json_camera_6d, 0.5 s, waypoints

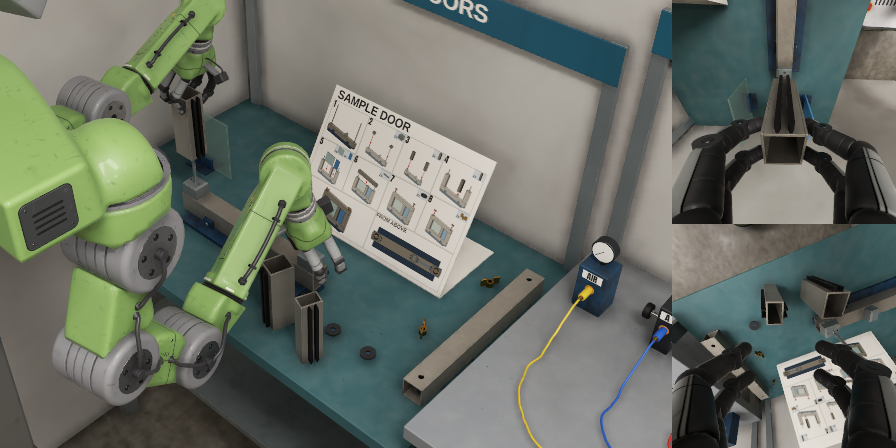R -33 56 1665, 18 54 82, -50 -67 55, 70, tips 18 -43 147, 18 43 146, -18 43 147, -18 -43 146. L -307 -259 1953, -24 60 76, -67 47 -58, 38, tips 18 27 146, 18 -28 146, -18 -28 146, -18 27 146. Base. Camera 2121, 1 -77 -64
{"right": {"position": [-0.033, 0.056, 1.665], "rotation": [-0.847, 0.511, -0.149, -0.501, -0.671, 0.546], "gripper": 0.070, "thumb": [0.018, -0.043, 0.147], "index": [0.018, 0.043, 0.146], "middle": [-0.018, 0.043, 0.147], "ring": [-0.018, -0.043, 0.146]}, "left": {"position": [-0.307, -0.259, 1.953], "rotation": [0.706, 0.648, -0.286, -0.667, 0.470, -0.579], "gripper": 0.038, "thumb": [0.018, 0.027, 0.146], "index": [0.018, -0.028, 0.146], "middle": [-0.018, -0.028, 0.146], "ring": [-0.018, 0.027, 0.146]}, "base": [0.000, 0.000, 0.000]}

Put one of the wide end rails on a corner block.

{"right": {"position": [-0.032, 0.056, 1.665], "rotation": [-0.847, 0.510, -0.149, -0.501, -0.672, 0.546], "gripper": 0.070, "thumb": [0.018, -0.043, 0.146], "index": [0.018, 0.043, 0.146], "middle": [-0.018, 0.043, 0.146], "ring": [-0.018, -0.043, 0.146]}, "left": {"position": [-0.308, -0.205, 1.998], "rotation": [0.705, 0.649, -0.286, -0.668, 0.473, -0.575], "gripper": 0.023, "thumb": [0.018, 0.011, 0.142], "index": [0.018, -0.005, 0.139], "middle": [-0.018, -0.006, 0.139], "ring": [-0.018, 0.006, 0.139]}, "base": [0.000, 0.000, 0.000]}
